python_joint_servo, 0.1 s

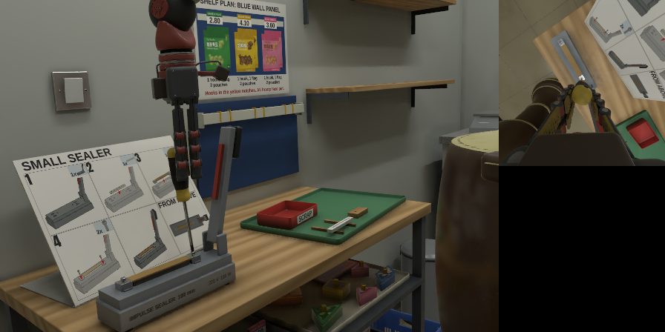R joints -40 22 32 82 0 44 -45, 500 389 241, -1 -1 -100, 100 -10 -1, 31. Torso joints 354. Camera -318 636 380, 90 -41 -17, -42 -90 -5
arm.servo_j([-0.691, 0.387, 0.553, 1.435, 0.001, 0.771, -0.784])
arm.gripper.move(0.031)
torso.move(0.354)

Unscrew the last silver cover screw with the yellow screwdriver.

arm.servo_j([-0.690, 0.393, 0.551, 1.430, 0.004, 0.777, -1.285])
arm.gripper.move(0.022)
